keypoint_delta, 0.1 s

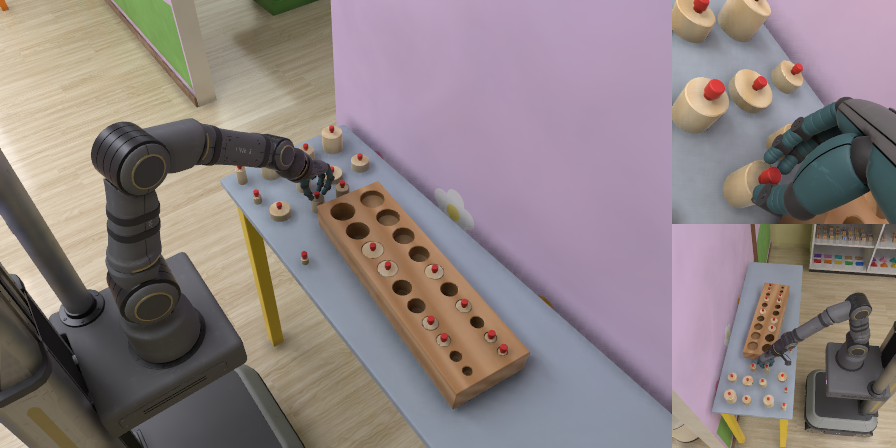R -78 886 913, 0 100 0, 73 0 69, 18, tips 13 23 105, 20 53 106, 5 55 106. Base. Camera 939, -3 74 68, 100 4 0

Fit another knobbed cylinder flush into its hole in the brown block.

R500502500507501507492501493t500505500i500493500m500494500 B500500500
